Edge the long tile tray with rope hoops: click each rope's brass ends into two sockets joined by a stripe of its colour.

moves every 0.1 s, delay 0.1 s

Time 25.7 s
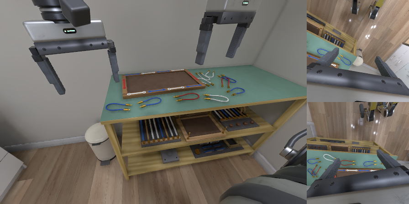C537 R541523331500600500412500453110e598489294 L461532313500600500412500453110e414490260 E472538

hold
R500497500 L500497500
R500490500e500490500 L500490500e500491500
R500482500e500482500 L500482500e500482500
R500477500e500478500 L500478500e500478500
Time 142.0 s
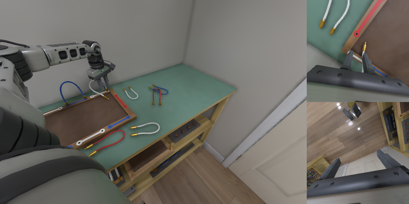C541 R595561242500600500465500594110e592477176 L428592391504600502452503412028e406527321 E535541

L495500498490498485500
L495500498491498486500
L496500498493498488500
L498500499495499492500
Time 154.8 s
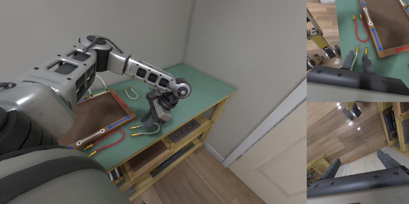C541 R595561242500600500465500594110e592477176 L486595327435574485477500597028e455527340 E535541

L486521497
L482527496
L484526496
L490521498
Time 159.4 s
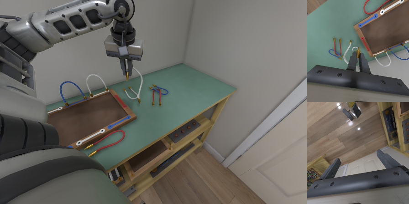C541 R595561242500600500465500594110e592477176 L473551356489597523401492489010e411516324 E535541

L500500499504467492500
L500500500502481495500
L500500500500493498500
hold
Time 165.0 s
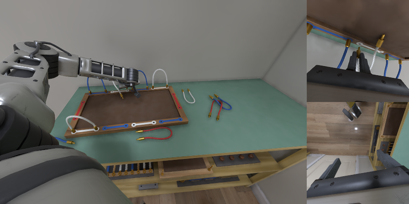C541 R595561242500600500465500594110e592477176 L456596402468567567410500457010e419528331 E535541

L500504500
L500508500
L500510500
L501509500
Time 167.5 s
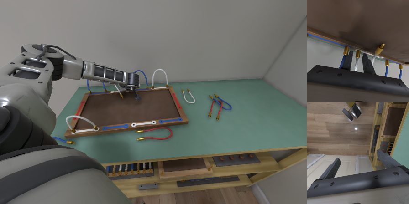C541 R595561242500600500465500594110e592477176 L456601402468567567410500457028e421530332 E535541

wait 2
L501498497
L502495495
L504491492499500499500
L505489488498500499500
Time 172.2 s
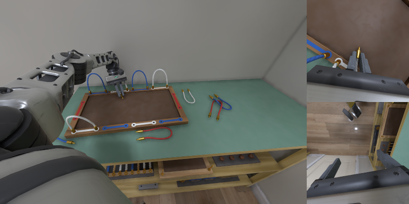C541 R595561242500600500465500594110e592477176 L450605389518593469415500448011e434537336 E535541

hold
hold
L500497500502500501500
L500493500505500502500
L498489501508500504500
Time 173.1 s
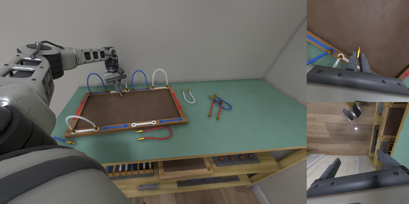C541 R595561242500600500465500594110e592477176 L447599391507599492414502449011e417529330 E535541

L490495506517502509500
L490496506517502509500
L490497506517501509500
L489497506517501509500
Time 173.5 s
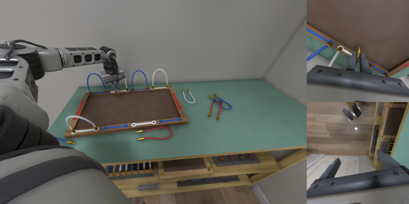C541 R595561242500600500465500594110e592477176 L443597393494598518412503452011e409528324 E535541

L489496506516501509500
L489496506516501509500
L489497507517501509500
L489497507517501510500
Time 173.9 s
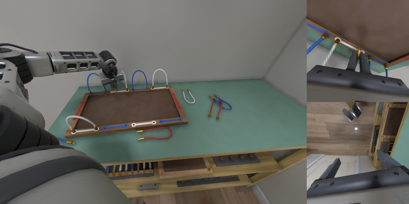C541 R595561242500600500465500594110e592477176 L438595396481589542411503454011e404529320 E535541

L489497506517501510500
L489498506516501510500
L490499506515501509500
L493501504513501508500
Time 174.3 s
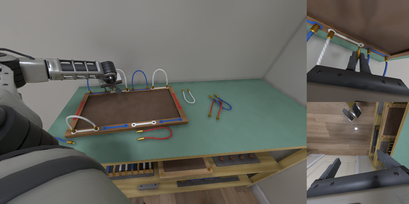C541 R595561242500600500465500594110e592477176 L434595399471573562410501456011e401530317 E535541

L496502502511501506500
L499502501507501504500
L499503501503500502500
L500502500501500501500
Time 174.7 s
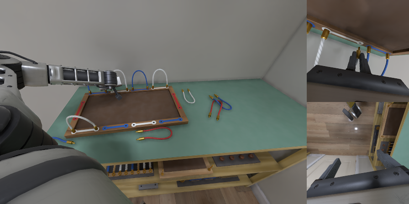C541 R595561242500600500465500594110e592477176 L433596399467564570410500457011e402531318 E535541

hold
hold
hold
L499504500
L499508501
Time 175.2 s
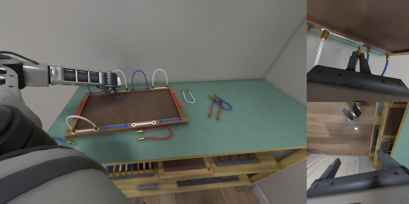C541 R595561242500600500465500594110e592477176 L433596399467563570410500457011e402531318 E535541

L500510501
L500509500
L500509499
L499509499499500500500
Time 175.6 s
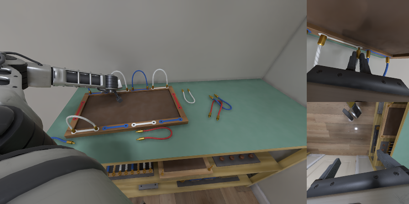C541 R595561242500600500465500594110e592477176 L433600399467563570410500457011e403531319 E535541

L499508499
hold
hold
L498512498497500499500
L497517496495500499500e503498505
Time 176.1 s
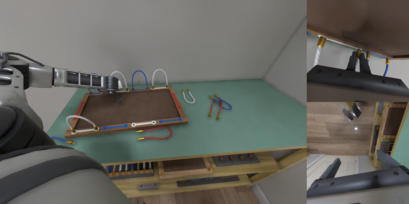C541 R595561242500600500465500594110e592477176 L433601400467563570410500457011e403532320 E535541

L497516496e504498504
Le502500502
hold
hold
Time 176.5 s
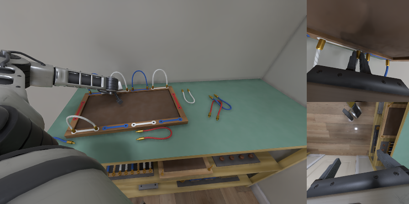C541 R595561242500600500465500594110e592477177 L433602400467564570410500457011e404531320 E535541

L498505498498499500500
L500499500500499500500
L500498501501500500500
hold
hold
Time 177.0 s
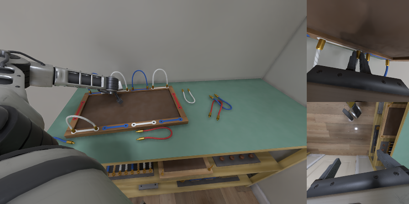C541 R595561242500600500465500594110e592477176 L433602399467563570410500457011e404531320 E535541

hold
L499499500500500500517
L499500500
hold
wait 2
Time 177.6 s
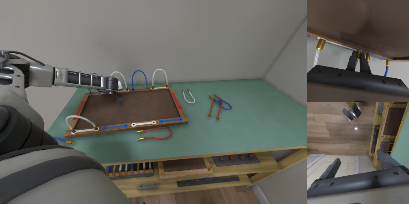C541 R595561242500600500465500594110e592477176 L433602399467564570410500457028e404531320 E535541

hold
hold
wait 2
L502498497
L503495494
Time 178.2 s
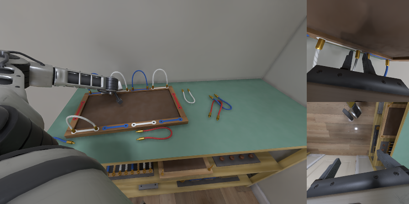C541 R595561242500600500465500594110e592477176 L433601399467563570410500457028e404531320 E535541

L505490489499500501500
L507487484498500502500
L510485480495501504500
L511484478491503507500
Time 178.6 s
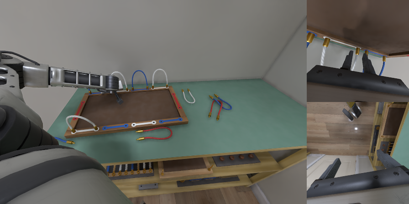C541 R595561242500600500465500594110e592477176 L436596392465565568410496458028e401530317 E535541

L512484477488504509500
L512485476486505510500
L512487477485506511500
L513490478485506511500
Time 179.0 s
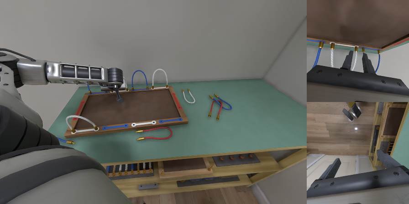C541 R595561242500600500465500594110e592477176 L441590382460572557409475468028e402529318 E535541

L515494478485507510500
L517498479486508510500
L517501479486509510500
L518502479486509509500
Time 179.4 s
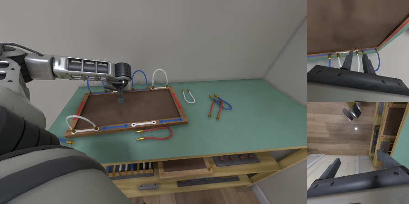C541 R595561242500600500465500594110e592477176 L448588373455576546411456486028e408527323 E535541

L518502480485510509500
L518503480485510509500e519492513
L518503480486510508500e521493513
L518502480486510508500
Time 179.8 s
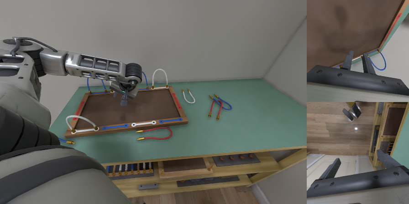C541 R595561242500600500465500594110e592477176 L456589364451579537417444510028e415525329 E535541

L518503480485510508500
L518503480485510507500
L518503480485510506500
L519503479484510506500
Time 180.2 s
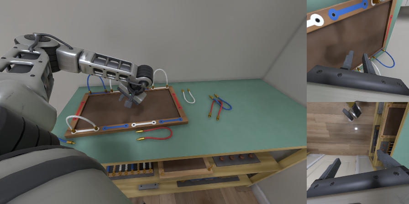C541 R595561242500600500465500594110e592477176 L464590355447581527427441535028e424524333 E535541

L519502480484510506500
L519502480484510506500
L518503480485510505500
L518503479484510505500e524494506
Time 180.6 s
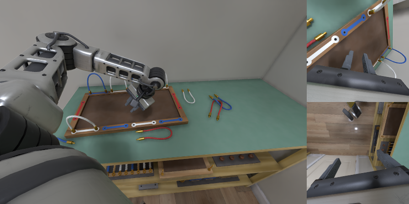C541 R595561242500600500465500594110e592477176 L472592346443581516440446559028e435524337 E535541

L518503479484510504500e527490505
L519502480484510504500
L519502480484510503500
L518503480484510503500e524501503
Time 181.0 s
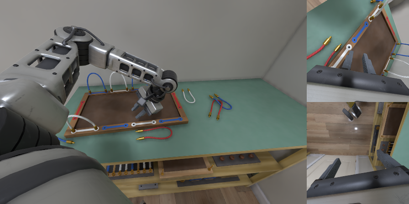C541 R595560242500600500465500594110e592477176 L480592337440580505453459578028e446522339 E535541

L518503480484510503500e525497502
L518503480483510503500e525498501
L518503480483510502500
L518502480484510501500
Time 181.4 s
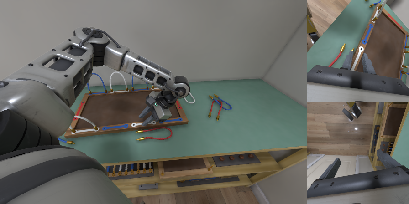C541 R595561242500600500465500594110e592477176 L488594329437577495468479592028e457523339 E535541

L516502481485509501500
L514502484487507501500
L511501489490505501500
L507501493494503500500
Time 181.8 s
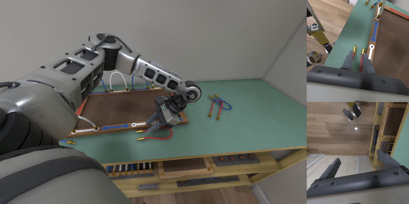C541 R595561242500600500465500594110e592477176 L494594322434574488479497598028e464526339 E535541

L503501496497501500500
hold
hold
hold
L495505500
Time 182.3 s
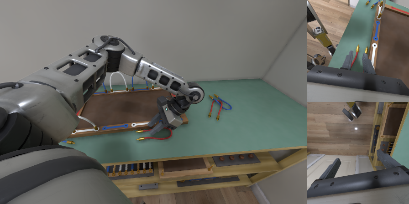C541 R595561242500600500465500594110e592477176 L495595321434574486480500598028e465527339 E535541

L490512500
L485521498
L482527498500499500500
L483526498500499500500
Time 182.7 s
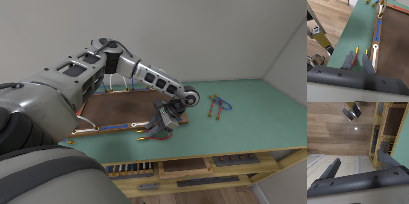C541 R595561242500600500465500594110e592477176 L490601320434574486479500598028e461531339 E535541

L488521498e496507500
L494514499
L498508500
hold
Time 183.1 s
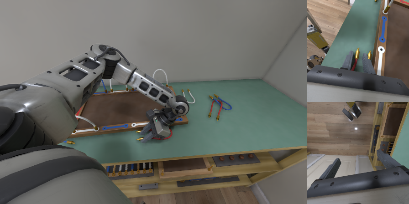C541 R595561242500600500465500594110e592477176 L486609320434574486479500598028e460533339 E535541

hold
hold
L502500499500501500500
L503500498500502500500
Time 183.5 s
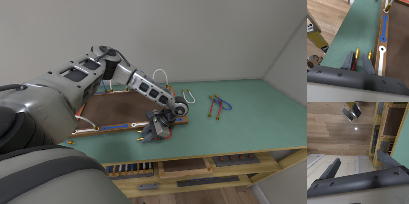C541 R595561242500600500465500594110e592477176 L486610320434574486479500598028e460533339 E535541

hold
hold
hold
L500500500500500500471
hold
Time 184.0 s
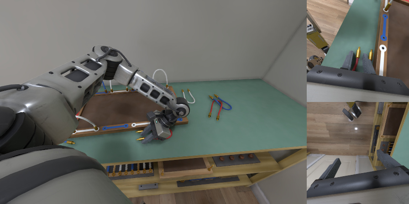C541 R595561242500600500465500594110e592477176 L486610319434574487480500598028e461533339 E535541

hold
hold
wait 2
L500497500
L500493500
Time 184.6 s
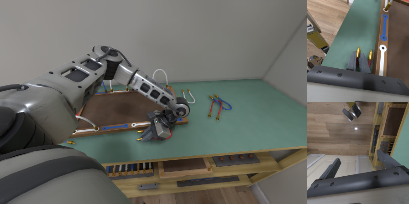C541 R595561242500600500465500594110e592477176 L486609319434574487480500598011e461533339 E535541

L500488500
L500482500500500499500
L500474500501499497500
L500467500502498496500
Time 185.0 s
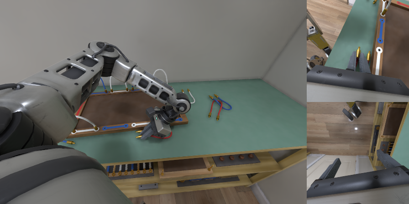C541 R595561242500600500465500594110e592477176 L486602319436576487480500598011e458529340 E535541

L500460500503498494500
L500454500503498492500
L500450500503498490500e473471495
L500447500504497488500
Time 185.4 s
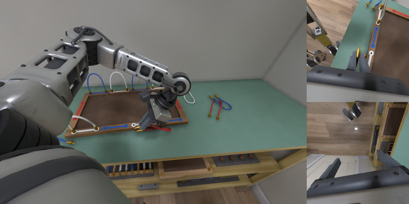C541 R595561242500600500465500594110e592477176 L486582319446584489477498597011e447518339 E535541

L500446500505496487500
L499447501505496487500
L500450504505495488500
L501454507505494489500e478483489
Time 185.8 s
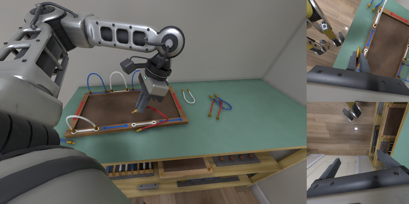C541 R595561242500600500465500594110e592477176 L486562320462592493471496596011e437511335 E535541

L502461513506492490500
L502468519506490492500
L503475526507488495500e493488493
L503482532508486497500e497485493
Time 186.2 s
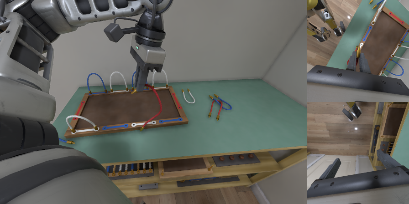C541 R595561242500600500465500594110e592477176 L487545328477597498456491589011e429504330 E535541

L504488537508485498500e501485494
L505493541509483499500e505488497
L505495543509483499500e509490499
L505496543509483499500e511489499
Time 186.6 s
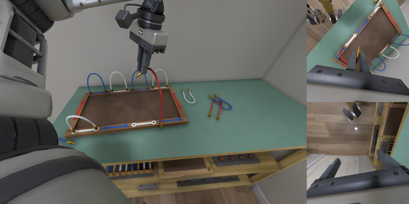C541 R595561242500600500465500594110e592477176 L489541345478598504435482574011e431498329 E535541

L505496540509482499500e512490499
L504496536509482499500
L503497529508482498500
L503498523507482498500
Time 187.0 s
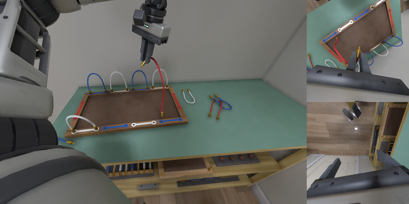C541 R595561242500600500465500594110e592477176 L490539360478597510418476552011e436496329 E535541

L502499516506482498500
L502499510505481498500
L501499505505481498500
L500500502505481497500
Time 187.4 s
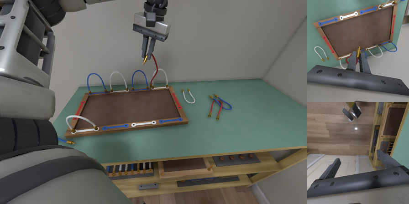C541 R595561242500600500465500594110e592477176 L491539365478597512406476524011e438495330 E535541

L500500500506477497500e499496498
L500500500507470496500
L500500500508462495500
L500500500510456494500
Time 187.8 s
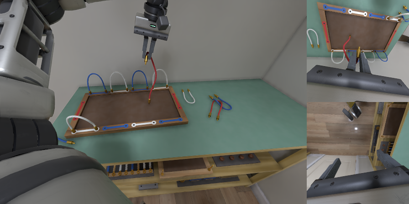C541 R595561242500600500465500594110e592477176 L491539366478597512404481480011e438494329 E535541

L500500500511453494500e501494497
L500500500510453494500
L500499500509458495500
L500500500507467496500
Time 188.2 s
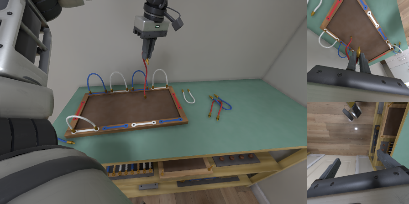C541 R595561242500600500465500594110e592477176 L491539366478597512437496422011e438493328 E535541

L500500500504481498500
hold
hold
hold
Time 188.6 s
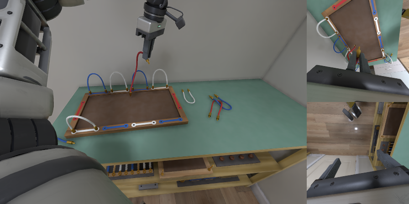C541 R595561242500600500465500594110e592477176 L491539366478597512451500413011e438492328 E535541

hold
B500500507
B500500521
L499500500 B500500538
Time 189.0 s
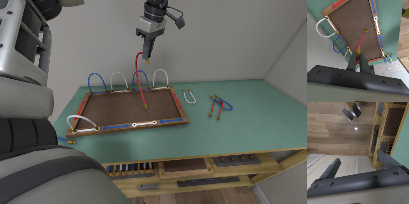C541 R595561242500600500465500594110e592477176 L491539366478597512451499413011e438492328 E535541

R499500501 L498500500 B500500552
L498500500500499500500 B500500562
R500500501 B500500567
B500500566
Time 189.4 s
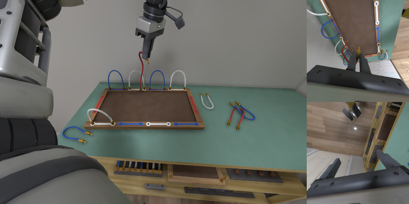C541 R595561242500600500465500594110e592477176 L491539366478597512452499412011e438492328 E535541

B500500560
B500500549
R500500499 B500500534
B500500517
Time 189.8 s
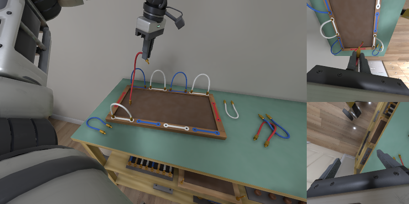C541 R595561242500600500465500594110e592476176 L491539366478597512452500412011e438492328 E535541

L502500500
R501500499
hold
hold
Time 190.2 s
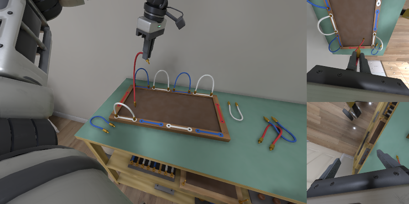C541 R595561242500600500465500594110e592477176 L491539366478597512452499412011e438492328 E535541

hold
hold
L500503500500500501500
L499507500501500502500
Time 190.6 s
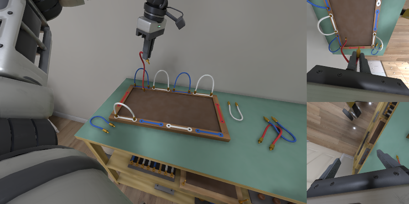C541 R595561242500600500465500594110e592477176 L491539366478597512452499412011e439492328 E535541

L499513501502500503500
L498519502503500504500
L498526502504500506500
L497531502504500507500
